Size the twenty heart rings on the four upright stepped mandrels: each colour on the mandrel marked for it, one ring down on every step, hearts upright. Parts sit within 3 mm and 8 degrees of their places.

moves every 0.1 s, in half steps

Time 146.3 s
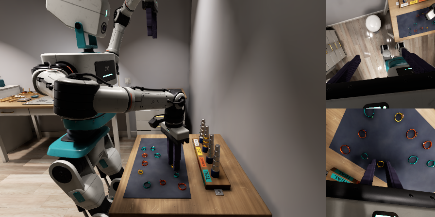C519 R507607384500600500455500589029e452524335 L484482489500600500488500401128e435451533

hold
hold
hold
R500498500
R500488500
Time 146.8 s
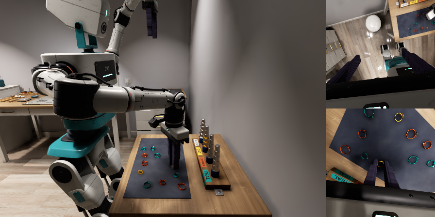C519 R507607384500600500455500589019e452524335 L484482489500600500488500401128e435451533

R500476500500504500500
R502466500500528500500e500480498
R505460503500556500500e503474504
R507456505500578502500
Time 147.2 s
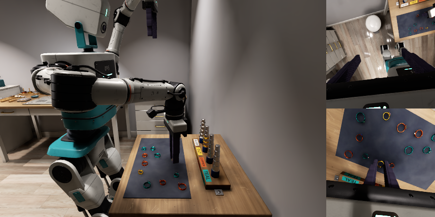C519 R507599385500600500483500599019e452520335 L484482489500600500488500401128e435450533

R512452508500590502500
R518450511500596500500
R522454510498598500500e518476519
R525456514500596500500e520474523
